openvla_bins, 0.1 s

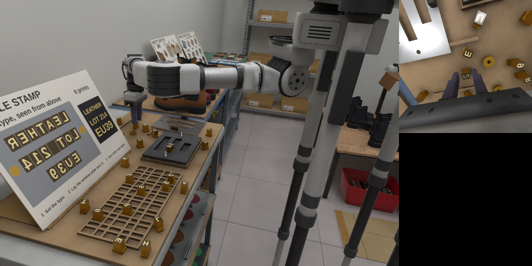R -252 -56 1163, -6 91 41, -24 39 -89, 30. Base. Camera 502, 6 -91 -42

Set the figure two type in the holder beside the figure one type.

128 130 130 128 129 128 70 128 128 128
